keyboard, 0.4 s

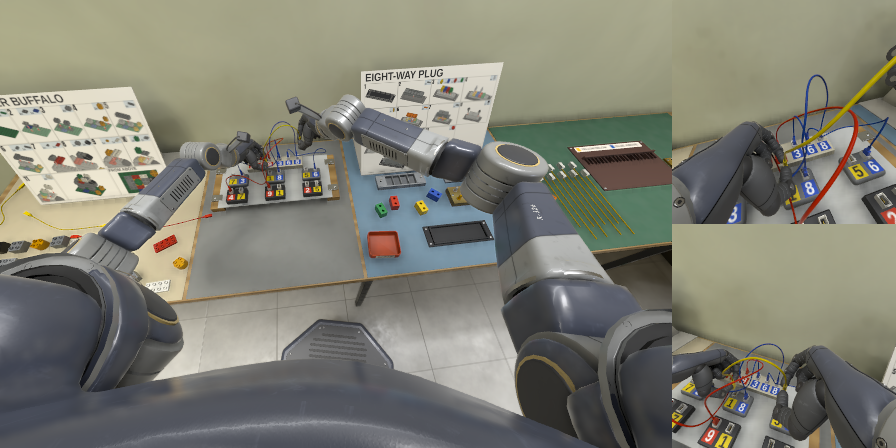R -105 475 541, -50 87 3, -9 -8 99, 1, tips 18 34 106, 20 54 108, 7 45 62, -10 43 56, -22 42 51. L -228 577 558, 50 86 12, 17 4 -99, 1, tips 19 -34 107, 19 -55 108, 7 -45 63, -10 -43 56, -22 -42 51. Base. Camera 664, 0 87 49, 100 0 0

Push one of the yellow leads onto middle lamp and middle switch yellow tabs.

R> f7 x1 L> f20 x1 thumb -1 -1 -1
